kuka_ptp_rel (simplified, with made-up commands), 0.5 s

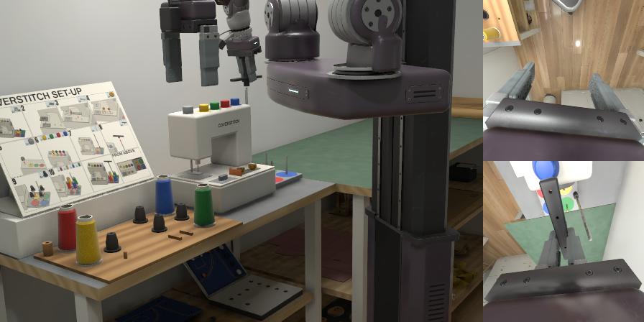R joints 89 28 29 77 -18 39 68, 29 -664 339, -19 -13 -97, 59 -80 -1, 17. L joints -1 12 0 124 0 43 25, 373 180 433, 0 0 -100, -40 92 0, 94. Torso joints 944. Base. Camera 582 1254 537, -26 -94 -23, -96 27 -3

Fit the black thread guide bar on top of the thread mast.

R: PTP_REL {A1 3.78, A2 11.89, A3 -7.32, A4 -13.58, A5 3.26, A6 7.78, A7 -7.76}
R: GRIP(0.0)
L: PTP_REL {A1 0.27, A2 0.03, A3 0.02, A4 0.00, A5 0.08, A6 -0.04, A7 -0.33}
